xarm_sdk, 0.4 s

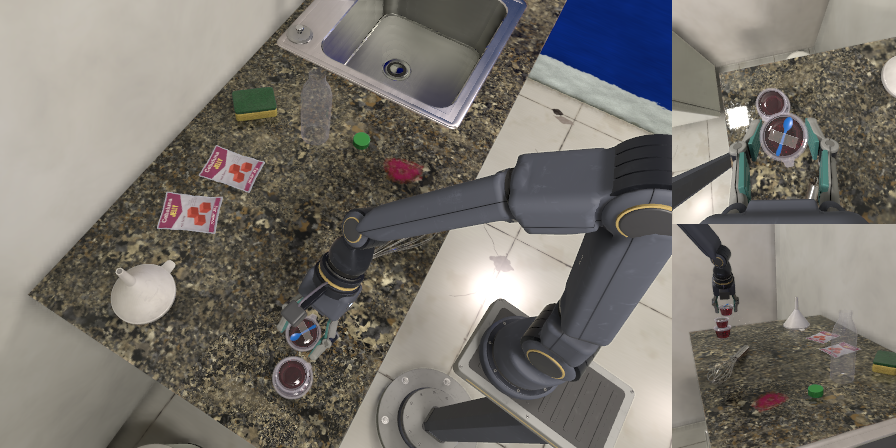R 410 201 127, 2 56 -83, 100 -4 -1, 54. Camera 318 311 821, 22 -38 -90, -79 -61 7
arm.set_servo_cartesian([409.7, 201.1, 126.8, -179.7, -34.0, 87.6])
arm.set_gripper_position(475)

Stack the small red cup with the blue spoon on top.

arm.set_servo_cartesian([391.6, 248.7, 114.1, -179.7, -34.0, 87.5])
arm.set_gripper_position(467)
